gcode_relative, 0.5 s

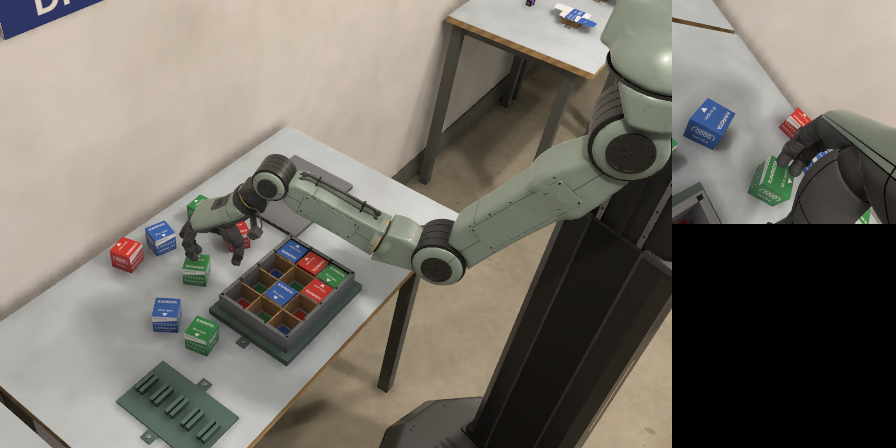R 466 -548 98, -4 -1 -100, 65 -76 -2, 68, tips 20 12 149, 30 99 150, 8 99 150, -13 48 79. Base. Camera 987 362 1189, -50 -53 -69, -78 62 9

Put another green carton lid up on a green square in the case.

G91 G1 X22.3 Y-39.7 Z-21.1 A0.8 B-1.7 C6.0 S68.2
